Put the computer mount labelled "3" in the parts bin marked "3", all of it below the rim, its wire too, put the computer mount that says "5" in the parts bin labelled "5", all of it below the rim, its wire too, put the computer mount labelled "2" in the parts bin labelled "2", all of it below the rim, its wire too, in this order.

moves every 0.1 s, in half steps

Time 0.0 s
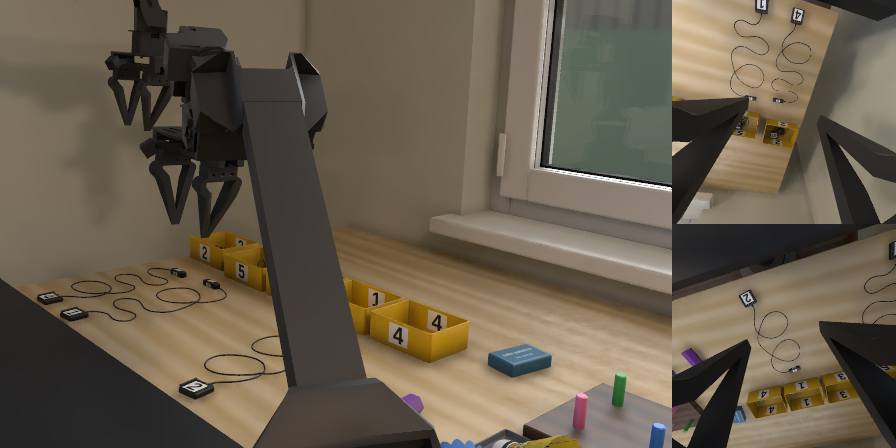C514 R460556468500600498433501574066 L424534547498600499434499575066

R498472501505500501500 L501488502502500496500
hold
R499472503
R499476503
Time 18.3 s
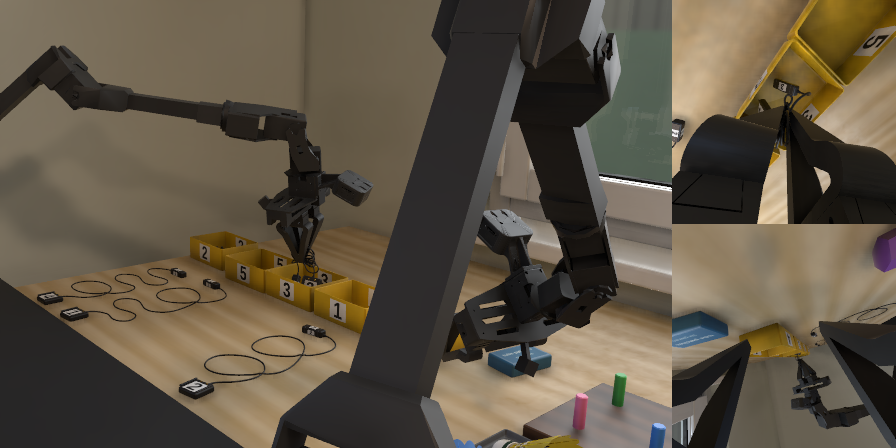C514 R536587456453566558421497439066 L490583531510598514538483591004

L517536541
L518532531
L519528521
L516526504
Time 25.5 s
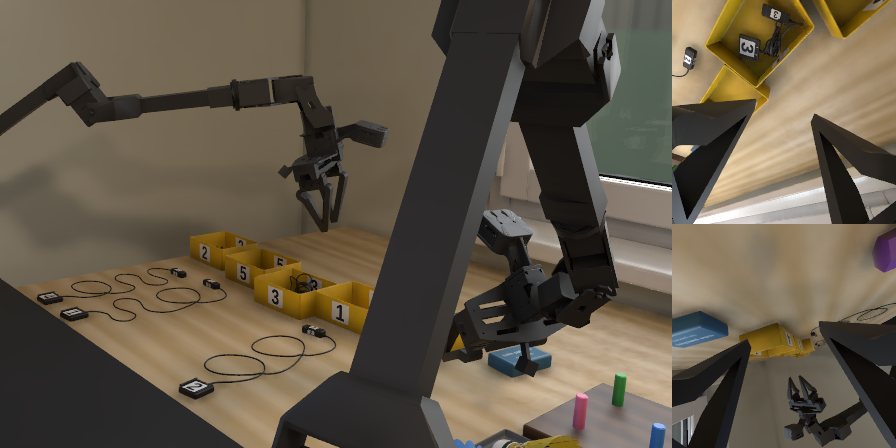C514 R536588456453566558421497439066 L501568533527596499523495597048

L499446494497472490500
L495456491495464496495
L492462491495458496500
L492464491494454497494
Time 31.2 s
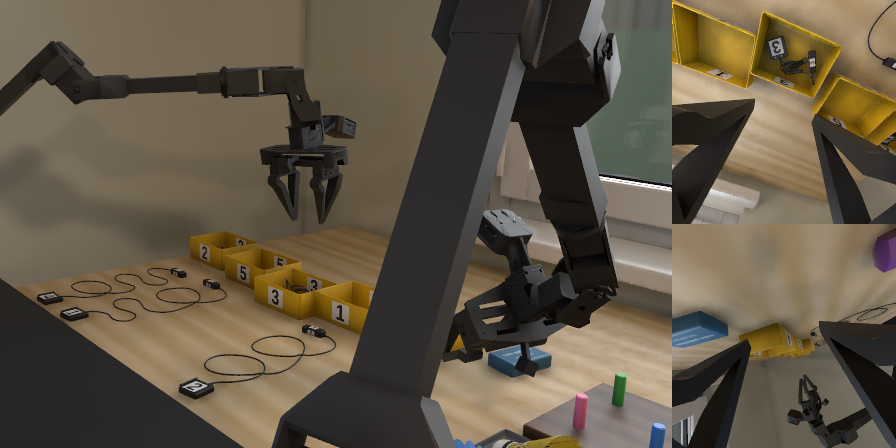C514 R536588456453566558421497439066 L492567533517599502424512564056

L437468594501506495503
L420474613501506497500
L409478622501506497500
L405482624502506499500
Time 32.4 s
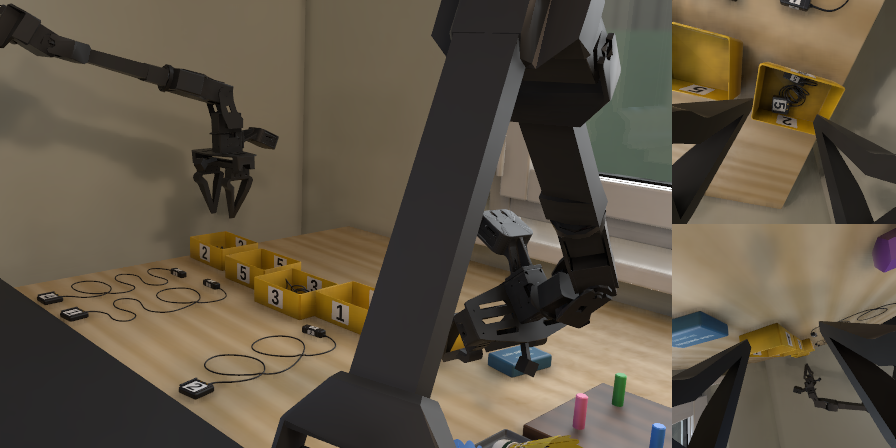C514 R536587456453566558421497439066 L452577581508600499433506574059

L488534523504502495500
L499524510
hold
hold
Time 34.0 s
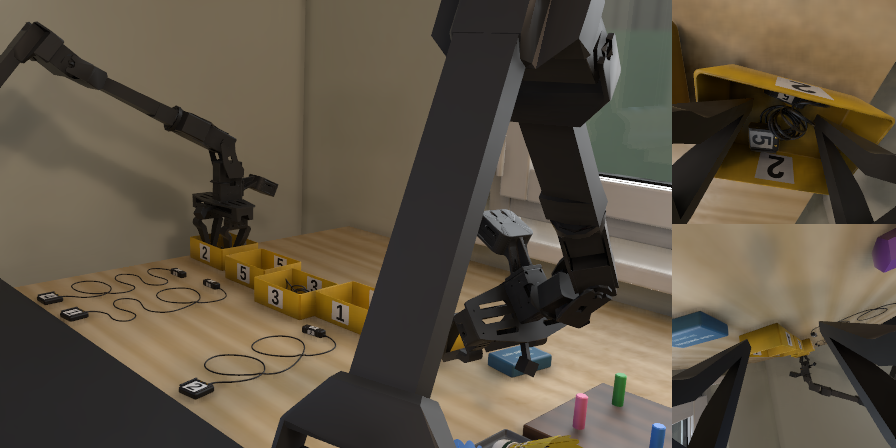C514 R536587456453566558421497439066 L451598582503600501433501575059

hold
L506492499501500497496
L506488499
L504488500502500499496
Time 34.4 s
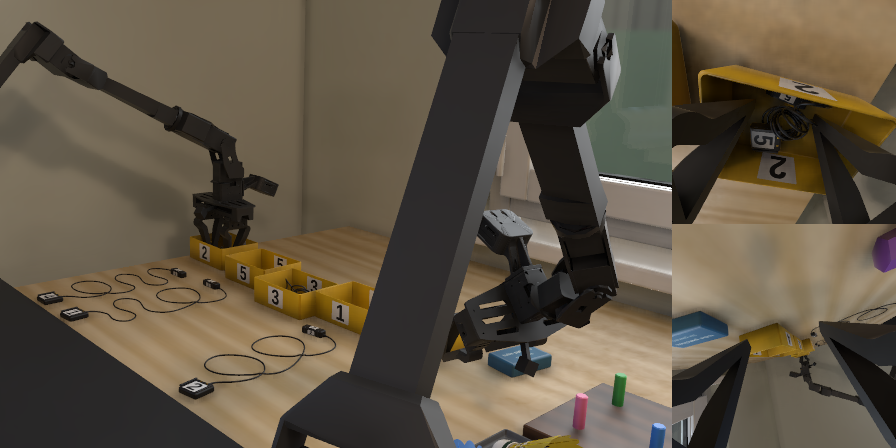C514 R536587456453566558421497439066 L451598582503600501433501575051

hold
L505488501502500499496
hold
L504488502502500496496
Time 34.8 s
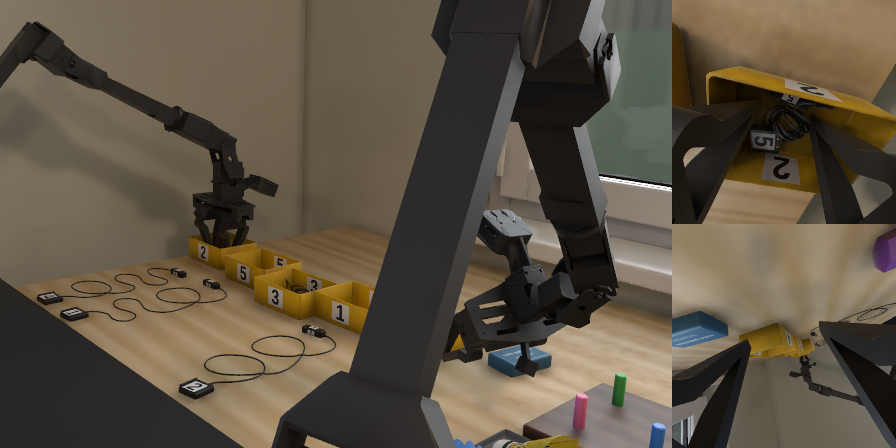C514 R536587456453566558421497439066 L451598582503600501433501575043

hold
L505488504502500496496
hold
L504488502502500499496
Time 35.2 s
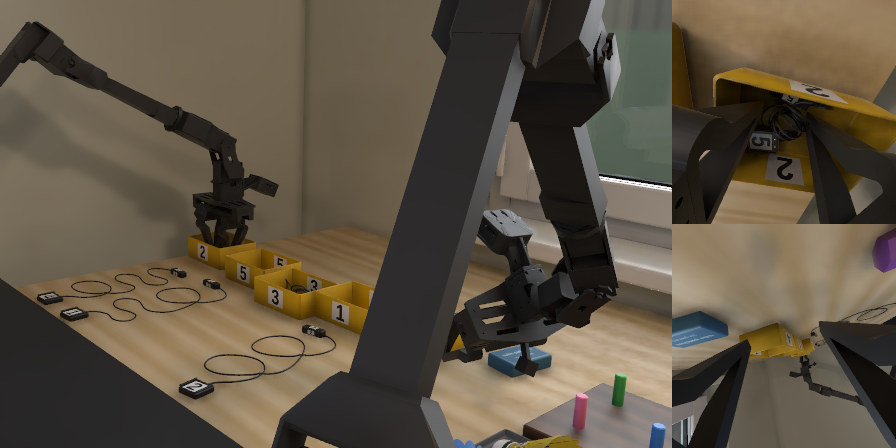C514 R536587456453566558421497439066 L451598582503600501433501575037

L504484502
L504468502502500499496
L506444503
L512412505502500496496
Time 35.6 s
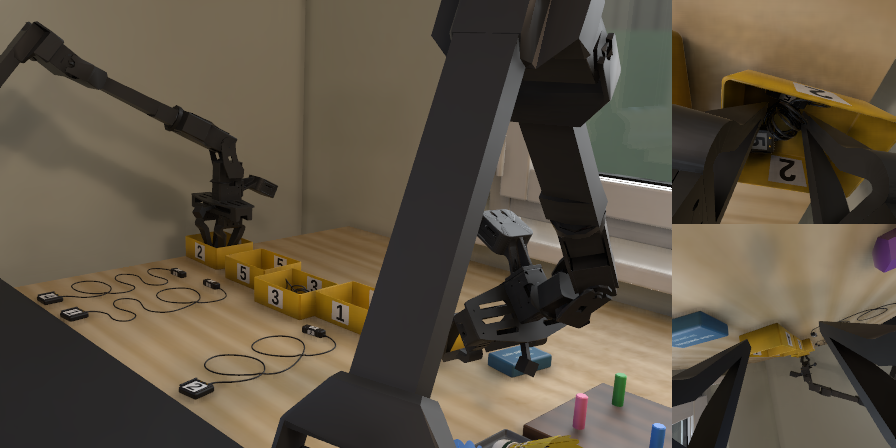C514 R536587456453566558421497439066 L450598581501600500434501575032

L522380506
L526362506508510491496
L528362500510522490500
L525370495513536490496
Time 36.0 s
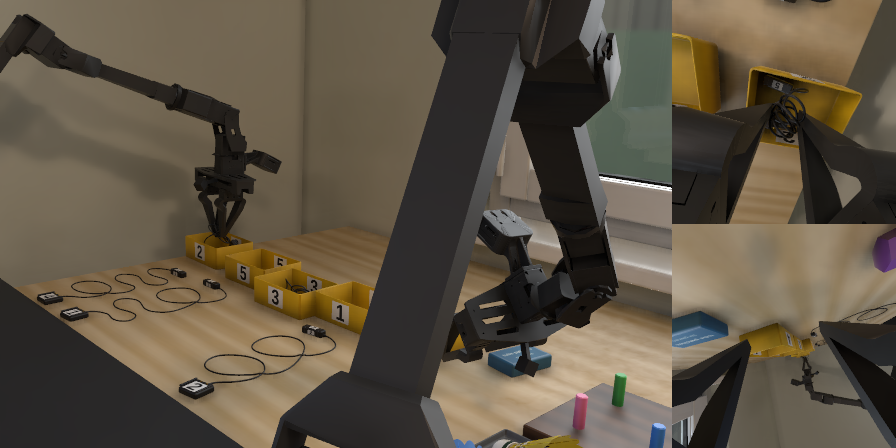C514 R536587456453566558421497439066 L451584581500600500438500579021

L522374494514544492500
L521380492514548492496
L520384491514550492500
L524390486516550491496
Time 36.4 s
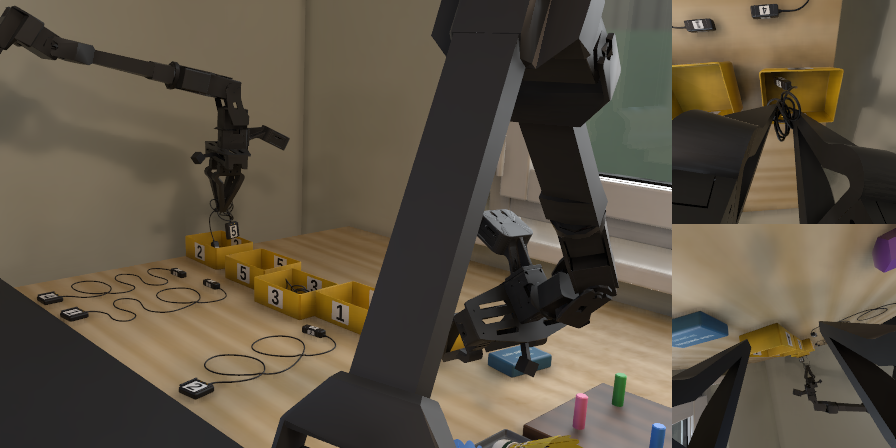C514 R536587456453566558421497439066 L453573579500600503460497592013

L528394481516552491500
L533400469516552491497
L539408456514552492500
L545420442514550492497
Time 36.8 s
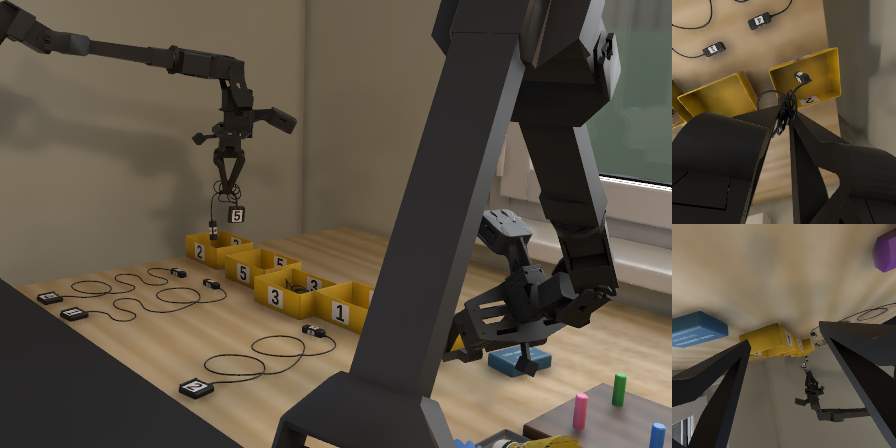C514 R536587456453566558421497439066 L456564574501600508487492599006

L551432429514550492500
L556440417514552492497
L556446410513552490500
L556448410513552490500
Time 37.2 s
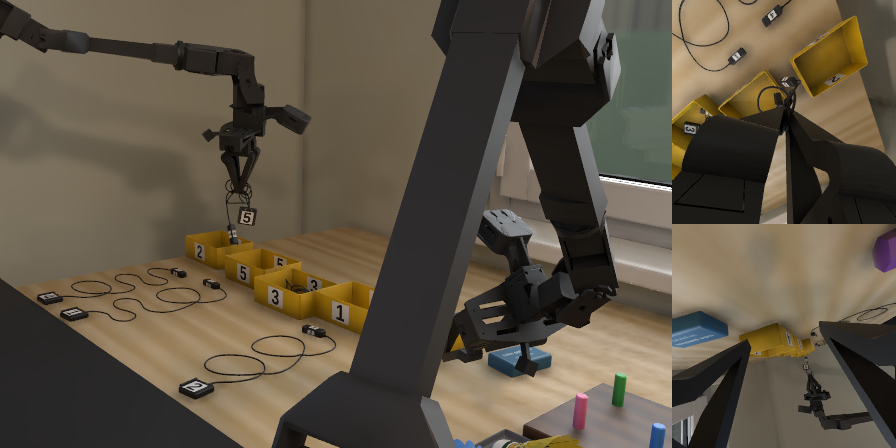C514 R536587456453566558421497439066 L463562562503599511515488598003

L555448415513548490500
L547450429511540491500
L539452447510530490505
L526460469
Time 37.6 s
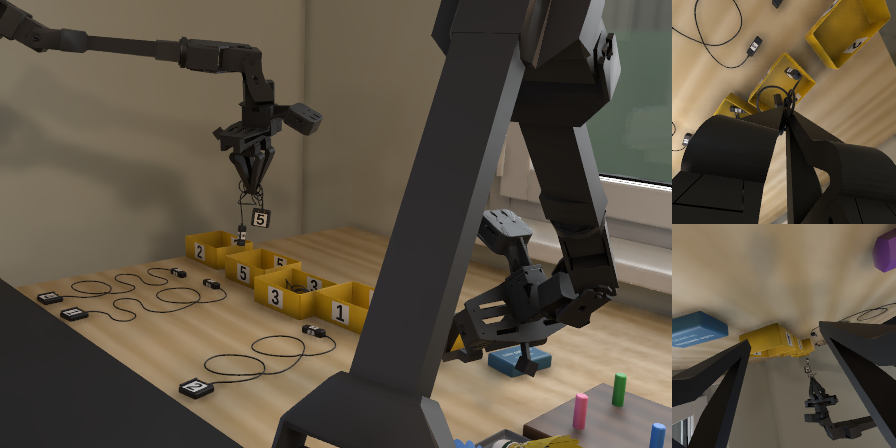C514 R536587456453566558421497439066 L469560550506599514535484592004

L518464487504510491505
hold
L510466501
hold
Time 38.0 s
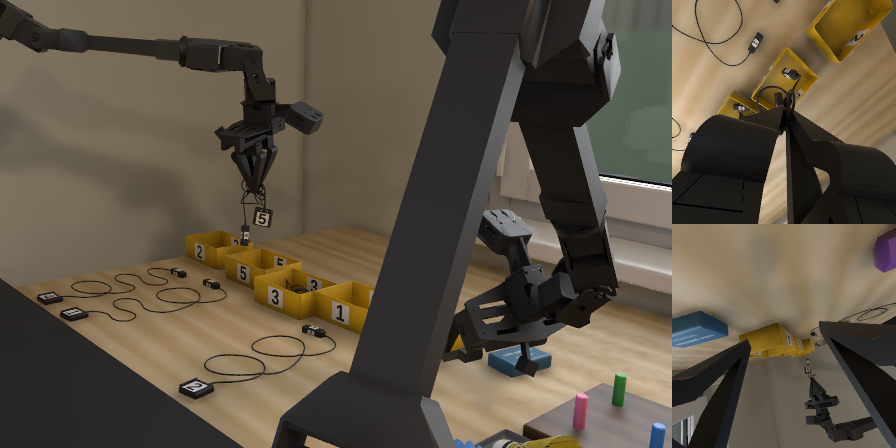C514 R536587456453566558421497439066 L470559549507599515537484592004

hold
hold
hold
hold
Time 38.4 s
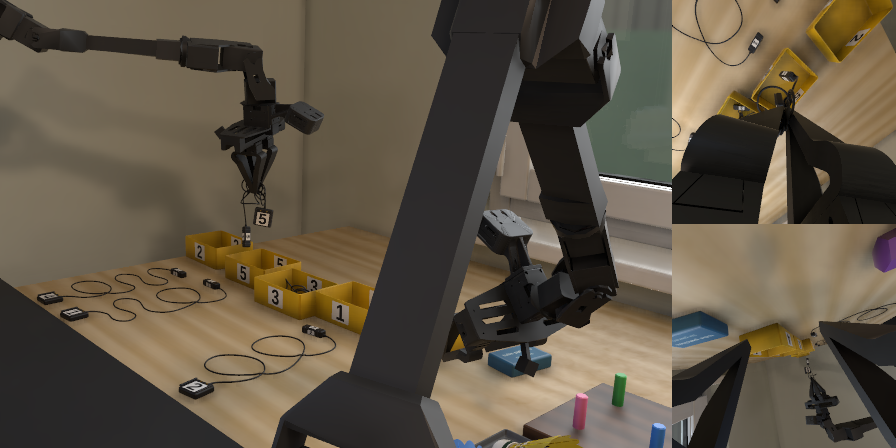C514 R536587456453566558421497439066 L470559549507599515537484592004

hold
hold
hold
L506488499
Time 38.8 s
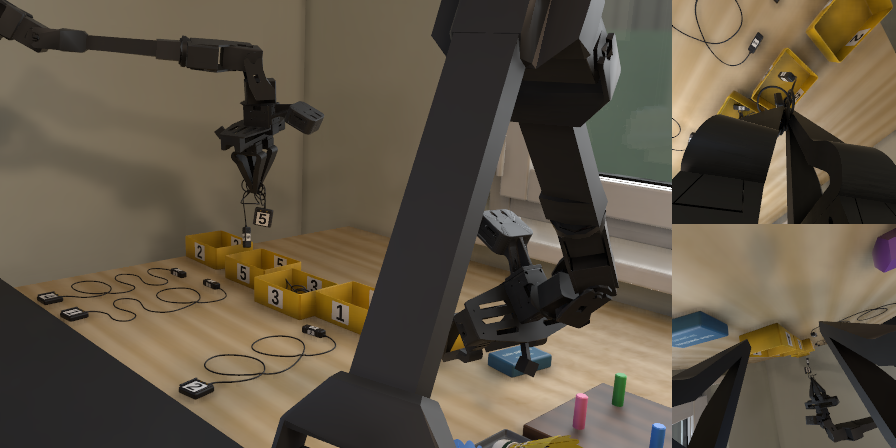C514 R536587456453566558421498439066 L470559549507599515537484592004

L507506496
L503530494502502492500
L500544493
L497550499500502493500
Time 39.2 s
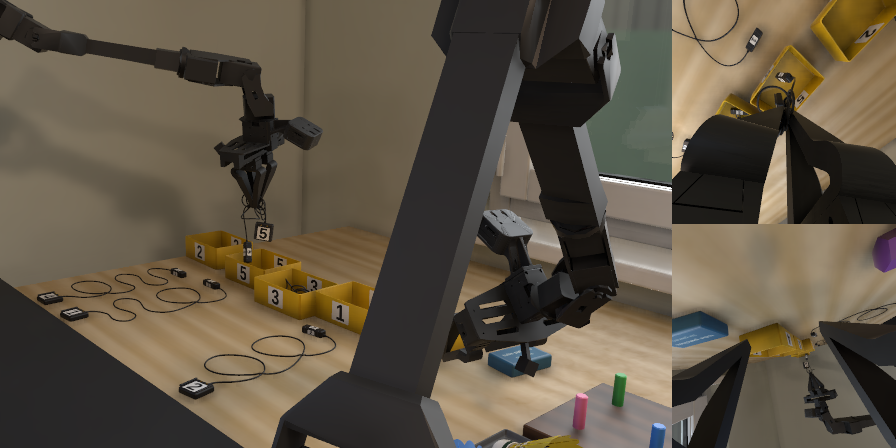C514 R536587456453566558421498439066 L470567549509599515537483591004

L497548506
L501546513
L504544523
L508546526
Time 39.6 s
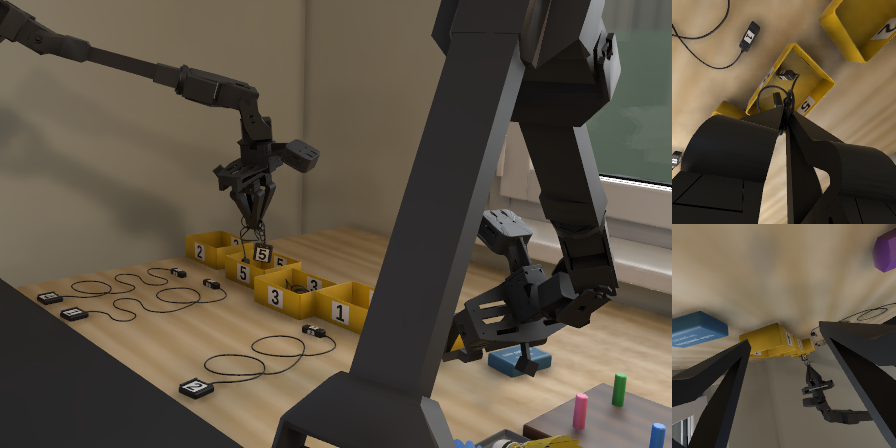C514 R536587456453566558421498439066 L470576550510598514538483591004

L508546526
L509546523
L509546523
L508544526
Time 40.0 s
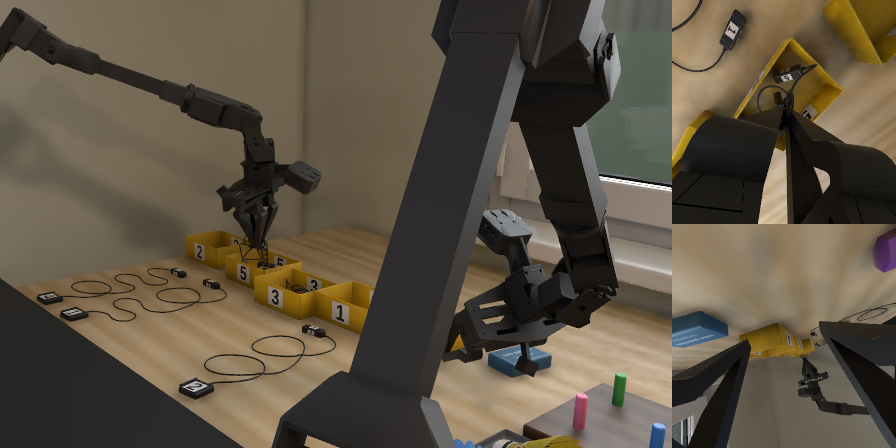C514 R536587456453566558421498439066 L471584553510598514537483591004

L508544530
L507542528
L508542521
L511536507
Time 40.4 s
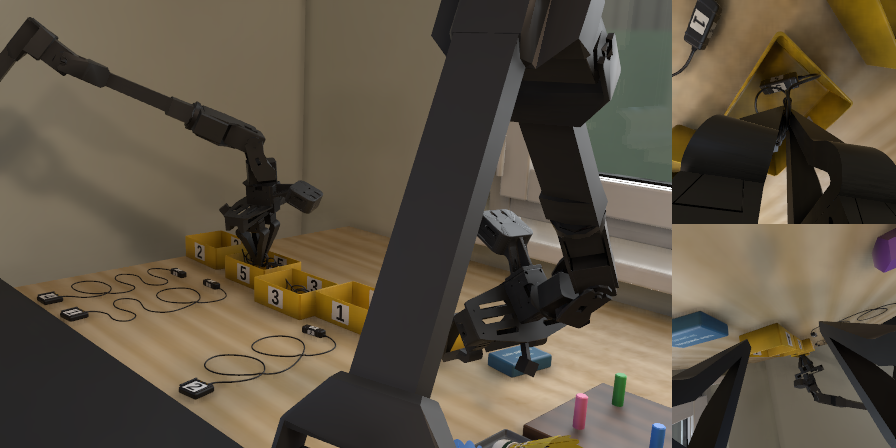C514 R536587456453566558421498439066 L472593556510598514537483591004

L512532497
L510520494
hold
L507502492
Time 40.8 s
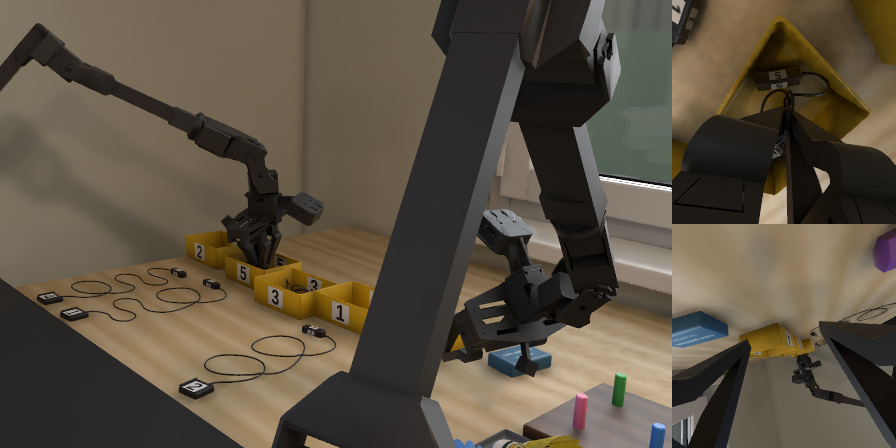C514 R536587456453566558421498439066 L472597556510598515537483591004

hold
L507494492501502497512
hold
L505492493
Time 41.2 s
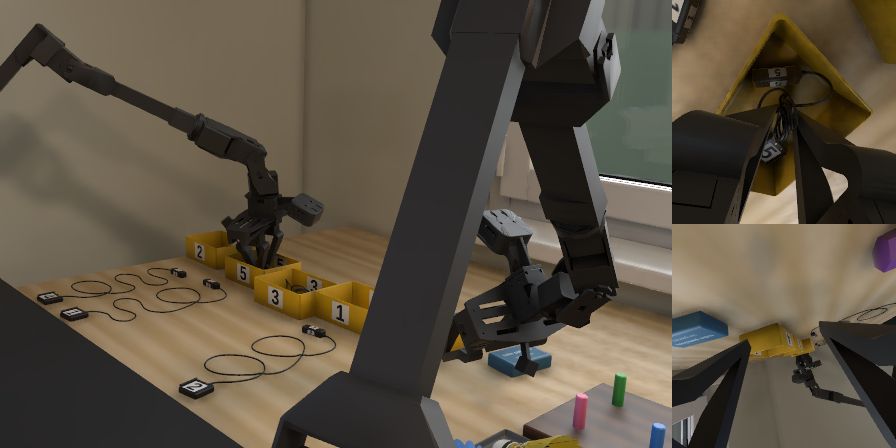C514 R536587456453566558421498439066 L472597556511598515537482591016

hold
L505488493
L506470494
L506450494
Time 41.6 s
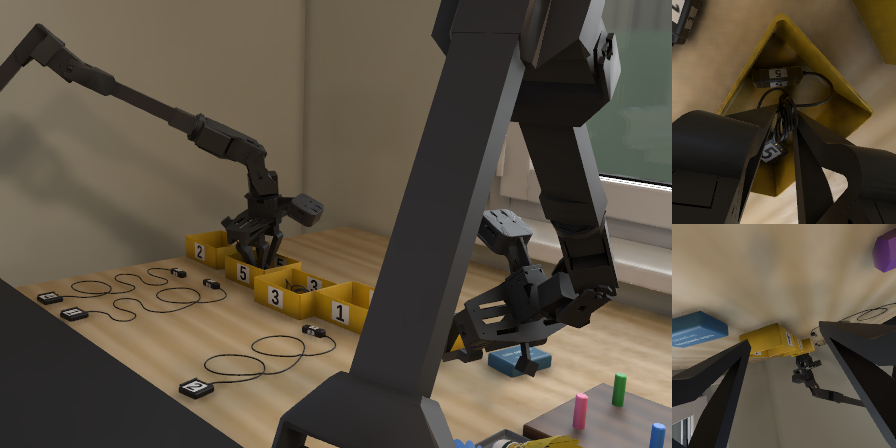C514 R536587456453566558421498439066 L472597556510598515537483591016

L511420496
L520390498501500495509
L532362503499502491500
L537348504495502491525
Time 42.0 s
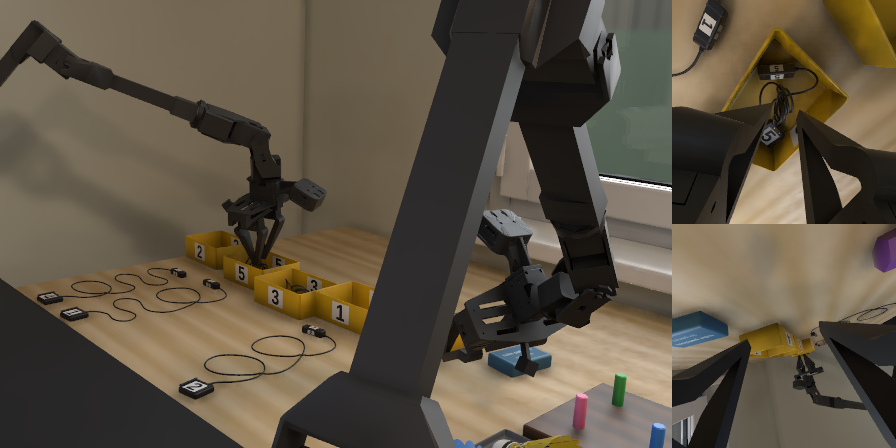C514 R536587456453566558421498439066 L472590556506599513537485592025

L545340497487502494500
L550338490480500498510
L546360487479500500500
L534396487481500504500
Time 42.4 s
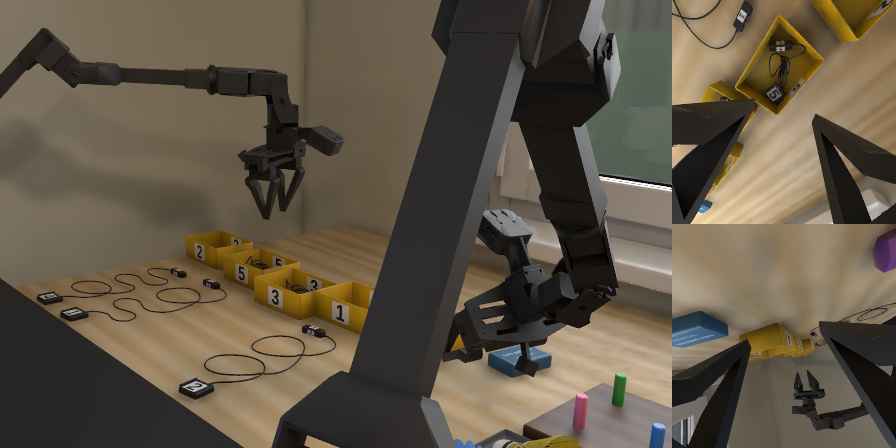C514 R536587456453566558421498439066 L479568554505600503538495592056

L521428492
L513452499493500500500
hold
hold
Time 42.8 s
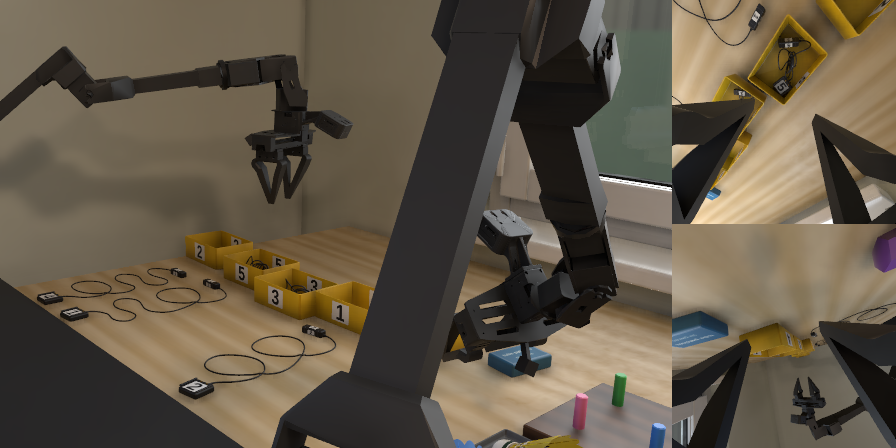C514 R536587456453566558421498439066 L480563552502600498538501592056

L504482484501496495500
L504488456501490495497
L503492417501484495500
L503478381501480490500
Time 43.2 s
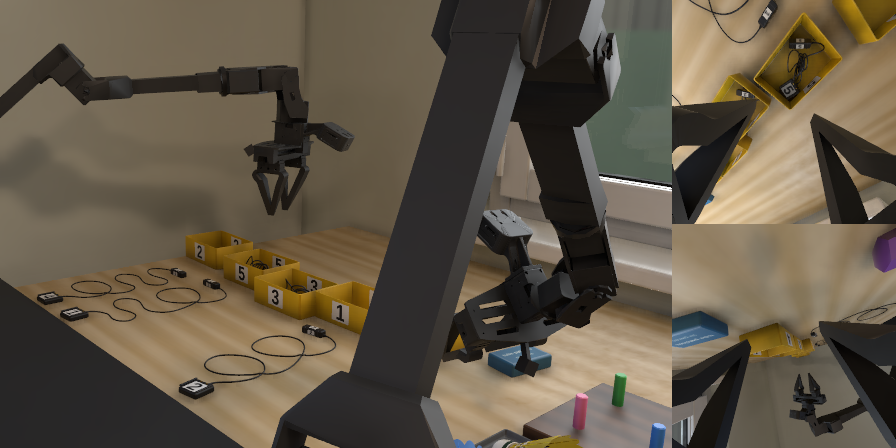C514 R536587456453566558421498439066 L480568547501600498531502595053

L502474360503478489500
L498474353503476489497
L496476352501472490500
L494476353501472490500
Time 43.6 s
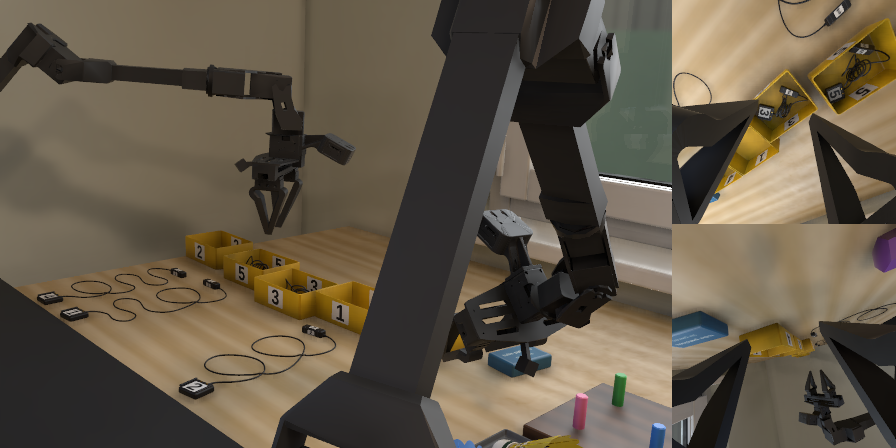C514 R536587456453566558421498439066 L479570524502600499517501599050

L496478352501472490500
L496480352499472491496
L495478355499472491500
L493476361499472491500
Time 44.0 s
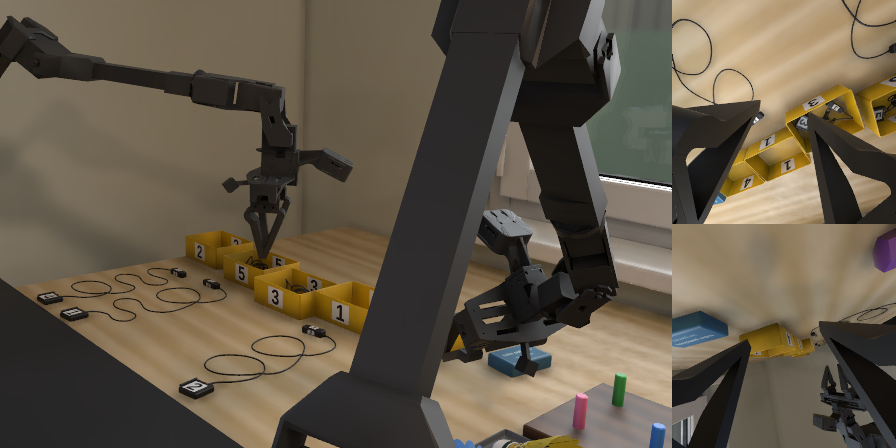C514 R536587456453566558421498439066 L478573504502600499502500600046

L494476362499472491500
L496480361499472491496
L499486358499470491500
L503496353498470492500
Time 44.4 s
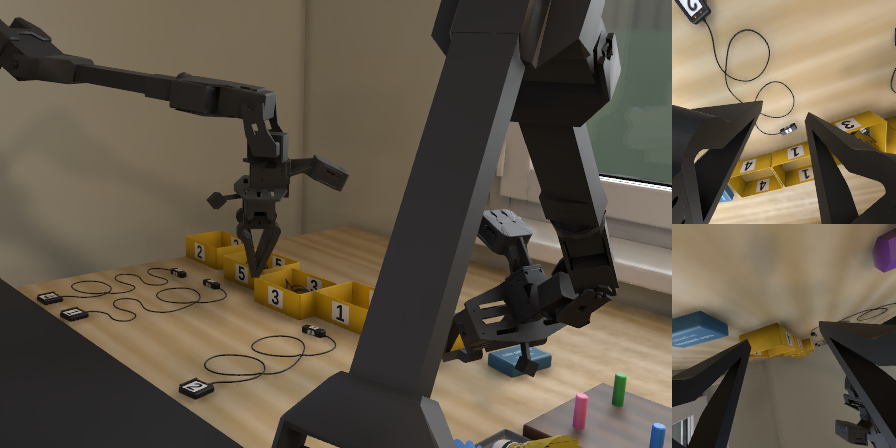C514 R536587456453566558421498439066 L476573481503600501482500598042

L505506356499472494500
L505512365499474494500
L506526390499480494500
L505538421499486494500
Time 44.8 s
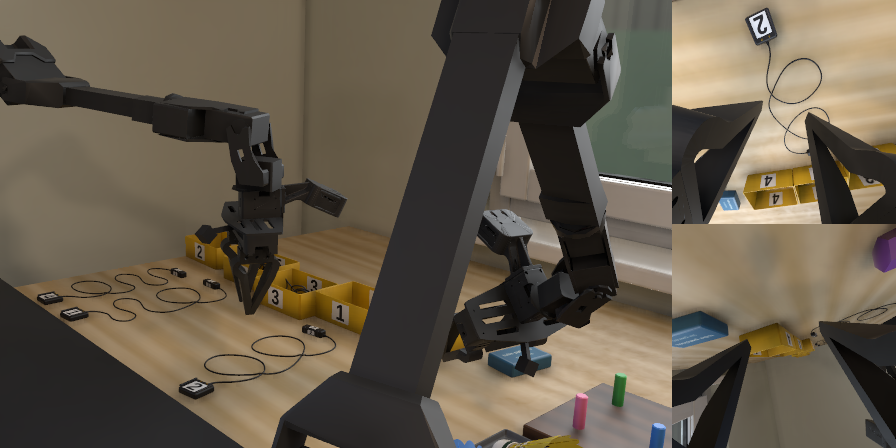C514 R536587456453566558421498439066 L476579461503600501469500595042

L506544455
L511538480
L510522494
L505510497
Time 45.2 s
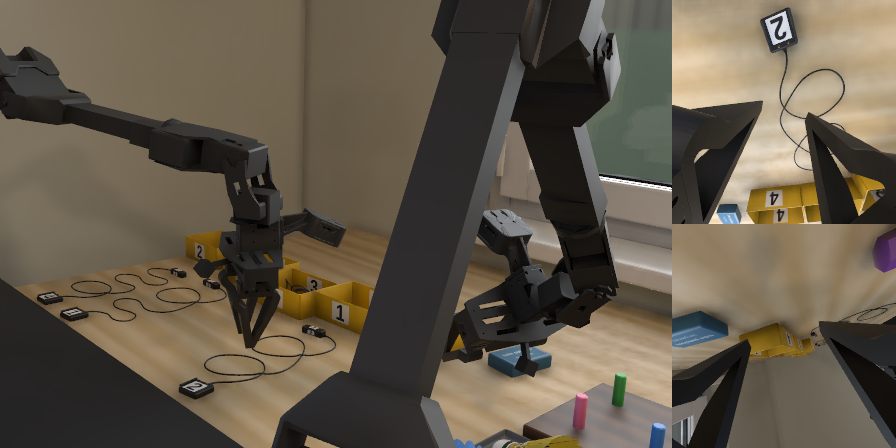C514 R536587456453566558421498439066 L476587457505600501467501594042

hold
hold
L507508505496498498500
L509526511495498499500
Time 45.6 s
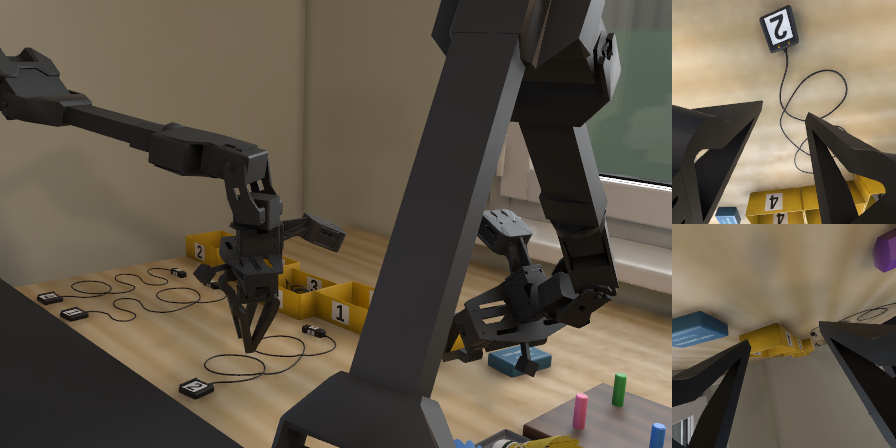C514 R536587456453566558421498439066 L476588457505600501467501594042

L506546515493498500500
L505552516491496501500
L503546512
L501536506
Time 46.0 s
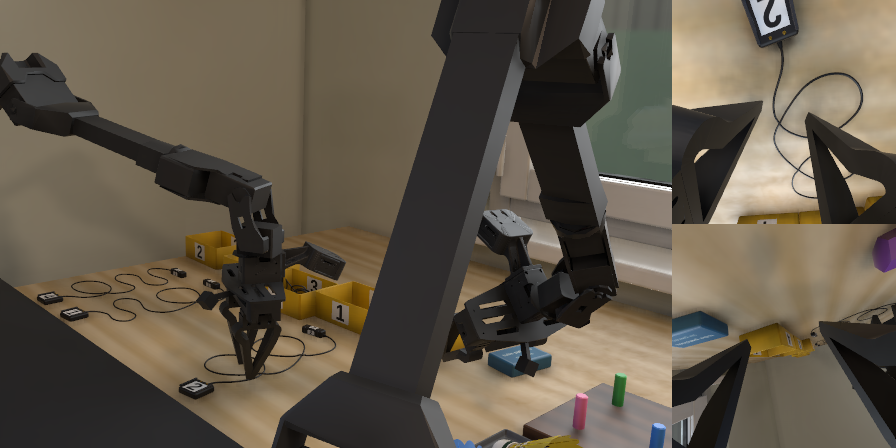C514 R536587456453566558421498439066 L476598459503600497465504594042

L504518502
L504506500498502497497
hold
hold
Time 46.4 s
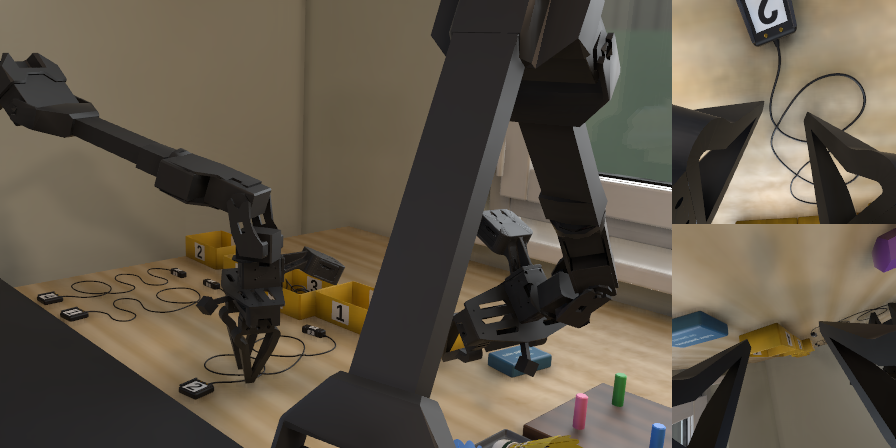C514 R536587456453566558421498439066 L476598459504600497465504594040

hold
hold
L506498499499502498496
L506492499
L507490496498502497496
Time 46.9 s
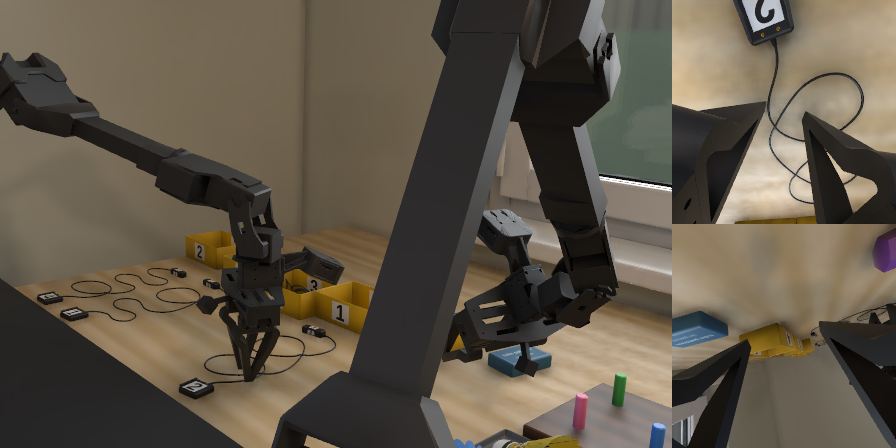C514 R536587456453566558421498439066 L476598460503600498465503594036

hold
L508490493498502497496
hold
L508490493498500497496
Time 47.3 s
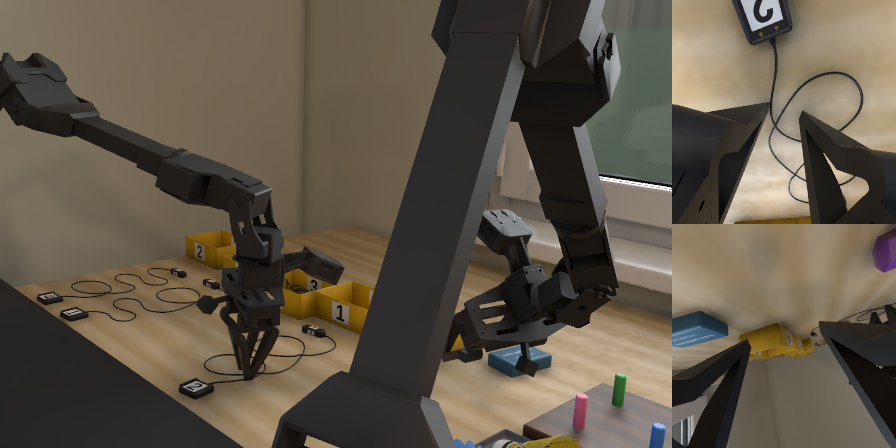C514 R536587456453566558421498439066 L476598460503600498465503594030

hold
L508490493498500497496
L508486493
L509472492498500497496
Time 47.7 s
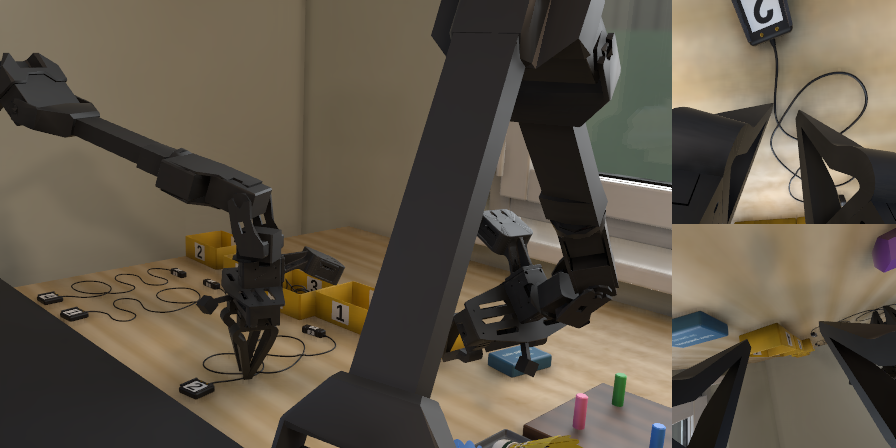C514 R536587456453566558421498439066 L476598460503600498465503594020

L510458494498502497500
L514444501497508495496
L518438511497516495500
L523440528496526493496
